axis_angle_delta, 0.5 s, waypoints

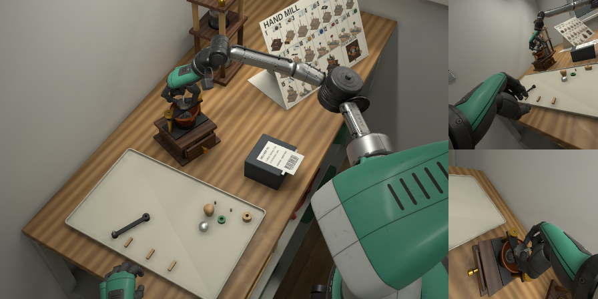R 623 -430 1013, 3 -1 -100, 99 15 3, 8, tips 16 32 104, 18 64 107, 7 46 62, -11 43 56, -22 42 51. L 562 86 969, 1 -55 -83, -41 76 -51, 16, tips 15 -32 124, 21 -62 125, 4 -62 125, -13 -63 122, -28 -65 109. Base. Camera 256 473 2004, 16 -61 -78, -97 -25 -1

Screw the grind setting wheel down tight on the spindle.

right position: 0.2 -0.2 -0.2; gripper: 0.0; thumb: 0.4 2.0 -1.0; index: 0.6 -2.7 -1.8; middle: 0.0 0.0 0.0; ring: 0.0 0.0 0.0; little: 0.1 -0.1 0.0
left position: 0.2 -0.1 -0.1; rotation: 0.68 0.73 0.04 0.1; gripper: 1.6; thumb: 0.0 0.0 0.0; index: 0.0 0.0 0.0; middle: 0.0 -0.1 0.0; ring: 0.0 -0.1 0.0; little: 0.0 0.1 0.0
base: 0.0 0.0 0.0
